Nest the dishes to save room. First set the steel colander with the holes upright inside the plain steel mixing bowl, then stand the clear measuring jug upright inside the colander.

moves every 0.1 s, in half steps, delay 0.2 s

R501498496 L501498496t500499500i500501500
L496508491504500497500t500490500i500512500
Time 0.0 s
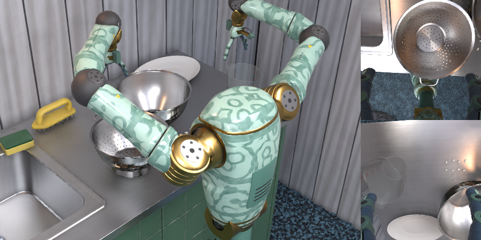C536 R544722647500600500429500429083t500451596i500549597e597693614 L454712587500600500571500571083t500550596i500451597e451679524

L490524482509500492500t500488500
L482542471514500487500t500489500i500511500
L475556460517500482500t500492500i500510500
R499498496 L472566455520500479500t500494500i500511500
L472572455522500479500t500495500i500511500
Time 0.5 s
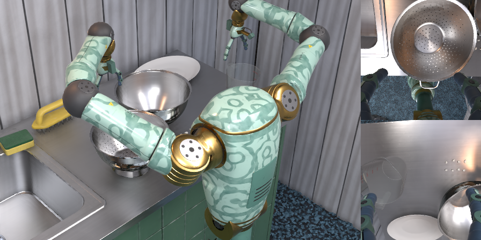C536 R544722647500600500429500429083t500450596i500549597e597693614 L451721582509599509570487570060t500536597i500465597e444686515

L472574453524500477500t500495500i500504500
L472572453524500477500t500494500i500505500
L472570455522500479500t500493500
L473570457522500479500t500496499i500514497
L476560462519500482500t500499500i500501500
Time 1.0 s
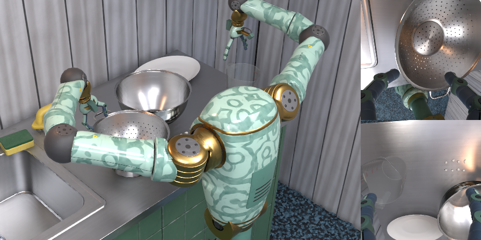C536 R544722646500600500429500429083t500450596i500549597e597693614 L442743569532589532563455563039t500526597i500476597e438702494

L482544471514500487500t500499500i500498500
L490526482509500492500
L498510490
Lt500499500
hold
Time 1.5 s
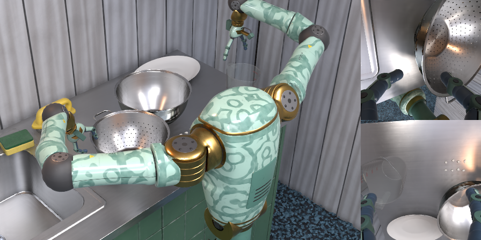C536 R544722646500600500429500429083t500450596i500549597e597693614 L439751564539583540559444559036t500524597i500477597e438710486

hold
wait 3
L504498497
hold
L502498498
hold
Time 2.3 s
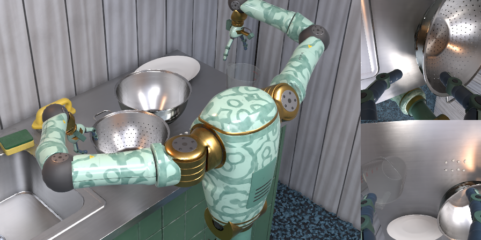C536 R544722646500600500429500429083t500450596i500549597e597693614 L439751564539583539559444559036t500524597i500477597e438710486

L502502500
L509514506e497498515
L515528515
L520536518
L521540520500500498500t500495500i500505500
L518538519
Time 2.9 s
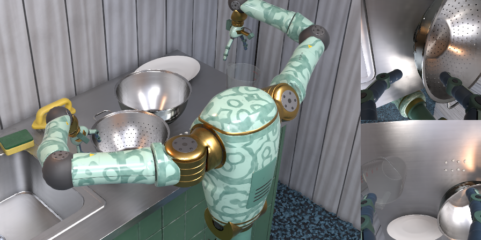C536 R544722646500600500429500429083t500450596i500549597e597693614 L442757567539583539559444559036t500524597i500477597e438711489

L517532515t500495500i500505500
L512516508t500494500i500505500
L504504501t500498499i500503499
Lt500489496i500515495
Lt500495500i500505500
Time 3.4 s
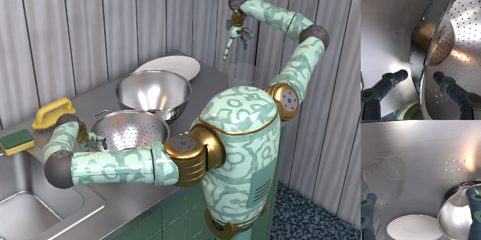C536 R544722647500600500429500429083t500450596i500549597e597693614 L445764571540583539558444559022t500516596i500484597e438714493

hold
Lt500499502i500501502
Lt500496501i500503501
Lt500495500i500504500
Lt500494500i500505500
Lt500494500i500505500
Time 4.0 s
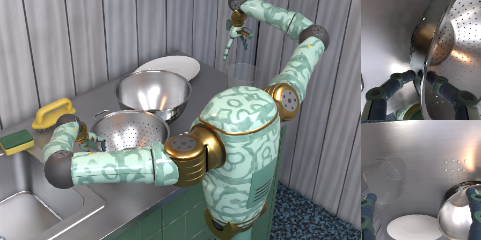C536 R544722646500600500429500429083t500450596i500549597e597693614 L445764571540583539558444559006t500508597i500491597e438714493

Lt500500499i500505500
Lt500491495i500511494
Lt500480487i500525481
Lt500472478i500533467
Lt500472476i500533466
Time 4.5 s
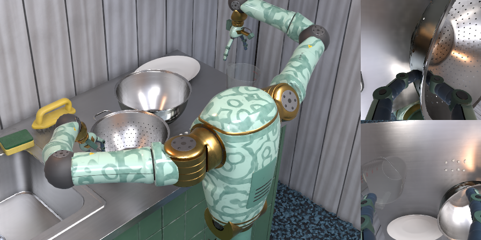C536 R544722646500600500429500429083t500450596i500549597e597693614 L445764571540583539558444559000t500506597i500495597e438714493

hold
L502498498502500500500
Lt500473477
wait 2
L499478494505500495500
L498458488510500490500
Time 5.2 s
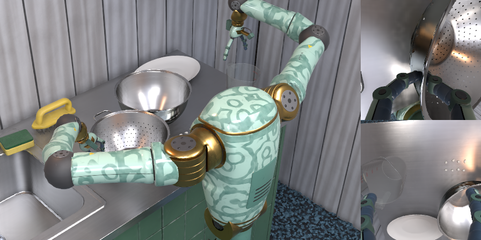C536 R544722646500600500429500429083t500450596i500549597e597693614 L445764571540583539559444559000t500504596i500496596e438714493

L498436488512500489500
L500418490512500489500
L501410496509500492500
L501408504505500495500
Re498498500 L506412517e498466521
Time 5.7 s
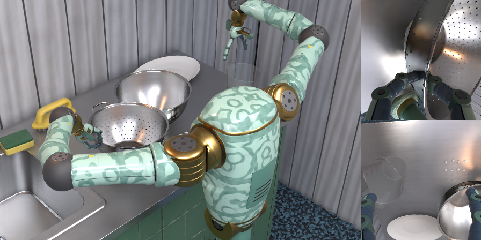C536 R544722646500600500429500429083t500450596i500549597e597693614 L444748569545577545554436554000t500505596i500495596e438710487

L510420529e498466531
L511440530e499478533
L507458525e500484529
L505478513
L502490502
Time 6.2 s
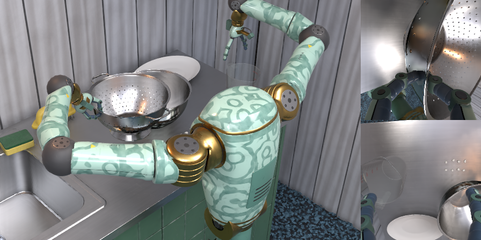C536 R544722647500600500429500429083t500450596i500549597e597693614 L446729576546576546554435554000t500505596i500495596e438702494

hold
L499498496
L502498500504498497500
L510494516504496497500
L518492535502492500500
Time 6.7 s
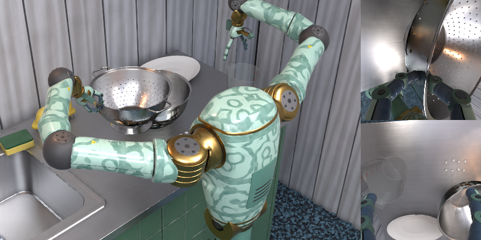C536 R544722646500600500429500429083t500450596i500549597e597693614 L446727577546576546553435554000t500505596i500494596e438702495

L526490556500488500500
L532490573500484500500
L538492582502484500500
L539494586502484500500
L539496586500484500500
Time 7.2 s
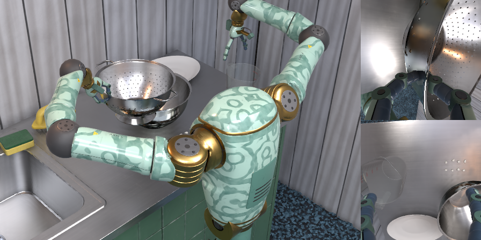C536 R544722647500600500429500429083t500450596i500549597e597693614 L452726592541577550548436560000t500505596i500495596e439699509

L538498584500484500500
L538506582502484502500
L535518578502484502500e539498580
L530538565502486500500
L523552550502490500500
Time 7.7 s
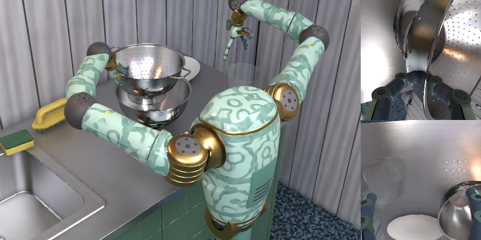C536 R544722647500600500429500429083t500450596i500549597e597693614 L463727617532578554539437567000t500505596i500495596e448696531

L515552532502494500500
L510542518502496500500
L505522505
hold
hold
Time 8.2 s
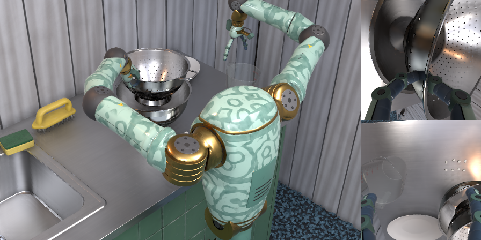C536 R544722647500600500429500429083t500450596i500549597e597693614 L468741628527579556535438570000t500505596i500495596e453702541

hold
hold
hold
hold
L499496494
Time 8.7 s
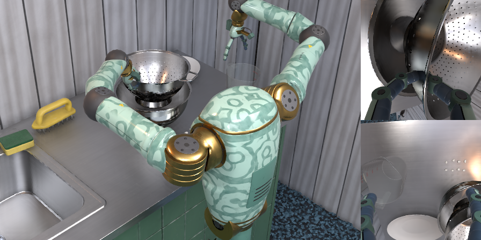C536 R544722647500600500429500429083t500450596i500549597e597693614 L468741628527579556535438570000t500505596i500495596e453702540

hold
hold
hold
L501518496
L501542496502500502500
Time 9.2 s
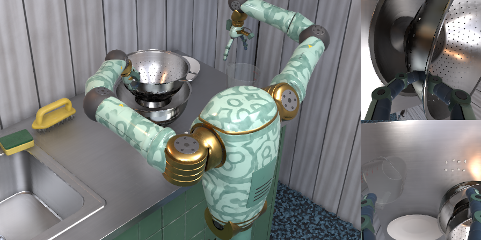C536 R544722647500600500429500429083t500450596i500549597e597693614 L467741628527579556535438570000t500505596i500495596e453702540

L501558496
L503562495
L501552494502500500500
L501534494
L501514496
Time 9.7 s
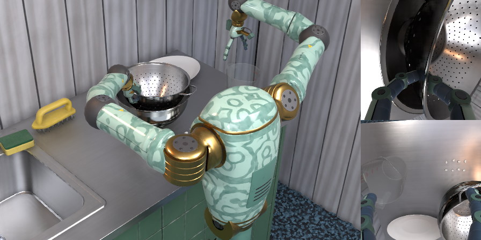C536 R544722647500600500429500429083t500450596i500549597e597693614 L468756628526579555536439571000t500505597i500494596e453709541

hold
hold
hold
L501498496500500500500t500484491i500522486
L501496496t500499500i500501500
L500494498t500502500i500498500
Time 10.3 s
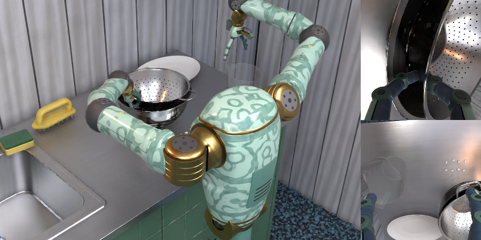C536 R544722647500600500429500429083t500450596i500549597e597693614 L468758628526580555536440571000t500505597i500495596e454710542

L499492496t500504499i500496500
L501492496t500511499i500490499
L501494496t500517499i500481499
L501494496t500513500i500484500
L499492494i500485500
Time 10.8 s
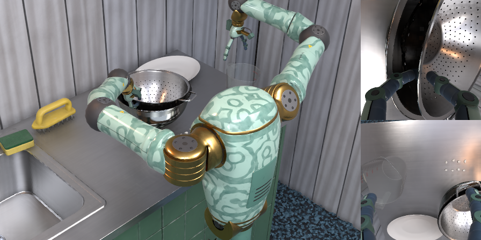C536 R544722647500600500429500429083t500450596i500549597e597693614 L468756628526579555536439571019t500516596i500486596e453710542

L495478487i500489500
L493462475i500490500
L489448455496500501500i500497500
L485442438491500504500i500504501
L484446424483498508500
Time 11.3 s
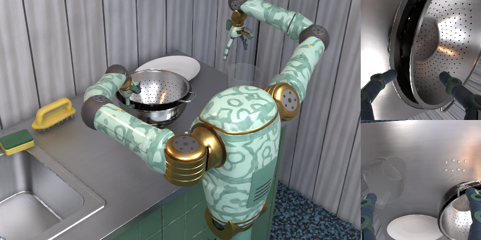C536 R544722647500600500429500429083t500450596i500549597e597693614 L466749623526580554536440572042t500523596i500471596e450704537

L484456413477498509500i500505500e483444450
L485462409475498509500
L487462409476498511500
L485464411476500511500
L487466417477500509500
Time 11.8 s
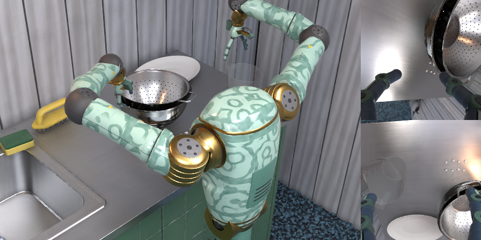C536 R544722647500600500429500429083t500450596i500549597e597693614 L461737600517591538539459582036t500523596i500477596e445690521

L490472431481498506500
L491480449487498505500
L494488473493500504500
hold
hold
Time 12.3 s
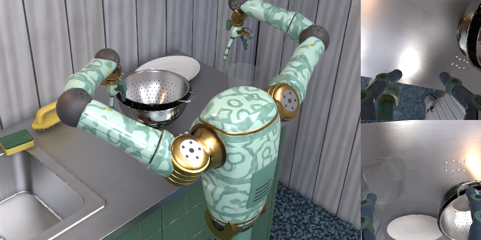C536 R544722647500600500429500429083t500450596i500549597e597693614 L458731584511597523540474588036t500523596i500477596e444684511

hold
L501500496
hold
R500506500502498500500t500508500i500488500
R500520508505494497500t500512500
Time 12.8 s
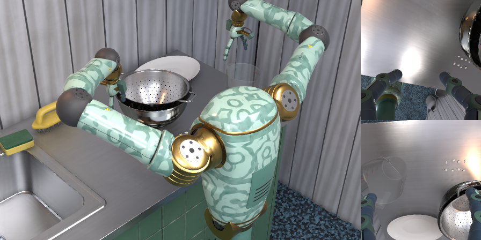C536 R544722647500600500429500429083t500450596i500549597e597693614 L458731584511597523540474588036t500523596i500477596e444684511

R501538516511492492500t500511499i500490499
R501554524514488489500t500509499i500490499e490518510
R502564528516486488500t500507500i500489500e488526513
R502566530516486487500t500506500i500488500
R501558526514486489500t500505500i500495500
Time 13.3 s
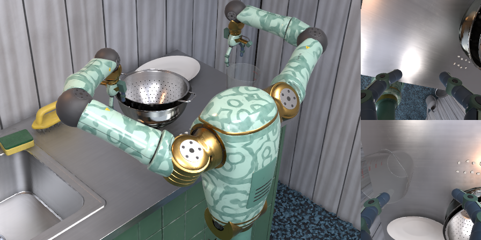C536 R544734653507599510437512424054t500466596i500531597e596697616 L458731584511597523540474588036t500523596i500477596e444684512

R500544520511490492500t500505500i500495500
R501526512507494494500t500507500
R500510502t500503500i500487498
Rt500503500i500499500
hold
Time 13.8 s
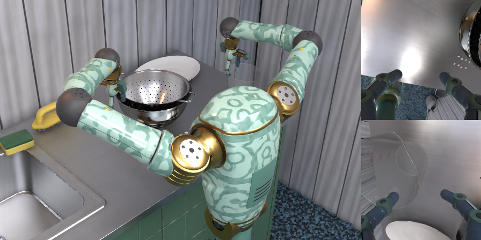C536 R545745658513597519444523420036t500475596i500521597e593699618 L458731584511597523540474588036t500523596i500477596e444684511

hold
hold
hold
R501494496
R501494494
hold
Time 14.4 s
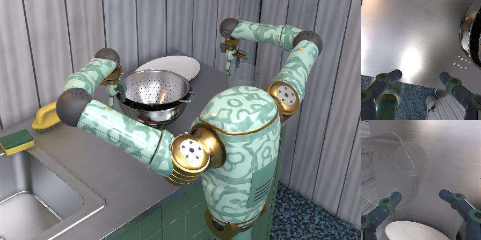C536 R545744658513597519444523420036t500476596i500523597e594699617 L458731584511597523540474588036t500523596i500477596e444684511

R499498496502500500500
hold
R502500498
R504516501
R505536505e495516505
